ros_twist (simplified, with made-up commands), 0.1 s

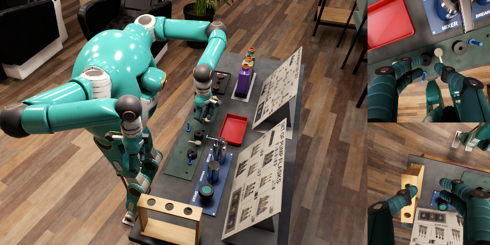R 269 -434 1092, 0 -1 -100, -26 97 0, 36, tips 0 -27 145, 12 26 147, -12 26 147. L 384 -22 965, 7 4 -100, -37 -93 -6, 18, tips 0 18 145, 12 -17 147, -12 -17 146. Base. Camera 605 -985 1866, -23 69 -69, 95 31 0

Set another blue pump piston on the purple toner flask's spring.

right_twist: {linear: {x: 0.000, y: 0.000, z: 0.000}, angular: {x: 0.00, y: 0.00, z: 0.00}}
right_gripper: {position: 0.036}
right_thumb: {thumb_x: 0.000, thumb_y: 0.000, thumb_z: 0.000}
right_index: {index_x: 0.000, index_y: 0.000, index_z: 0.000}
right_middle: {middle_x: 0.000, middle_y: 0.000, middle_z: 0.000}
left_twist: {linear: {x: -0.043, y: -0.217, z: -0.051}, angular: {x: -0.06, y: 0.09, z: 0.00}}
left_gripper: {position: 0.018}
left_thumb: {thumb_x: 0.000, thumb_y: 0.000, thumb_z: 0.000}
left_index: {index_x: 0.000, index_y: 0.000, index_z: 0.000}
left_middle: {middle_x: 0.000, middle_y: 0.000, middle_z: 0.000}
cmd_vel: {linear: {x: 0.000, y: 0.000}, angular: {z: 0.00}}
